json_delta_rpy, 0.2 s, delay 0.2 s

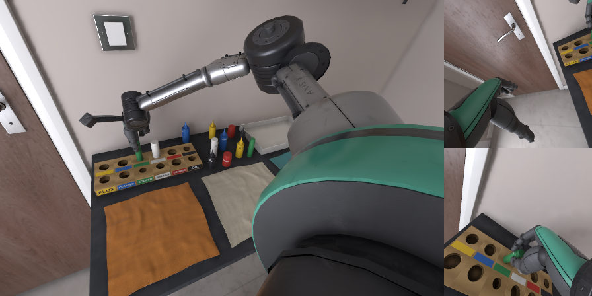R 622 -301 89, 4 0 -100, 91 -42 4, 11, tips 15 33 124, 23 57 125, 6 62 125, -10 43 56, -22 42 51. L 461 64 192, 0 0 -100, -100 0 0, 96, tips 15 12 123, 21 -106 124, 4 -106 125, -13 -107 122, -28 -104 102. Base. Head -50 35. Camera 104 -68 522, 45 -63 -63, -76 -64 8

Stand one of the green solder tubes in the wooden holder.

{"right": {"position": {"x": 0.1, "y": 0.2, "z": -5.5}, "grip": 0.00}}
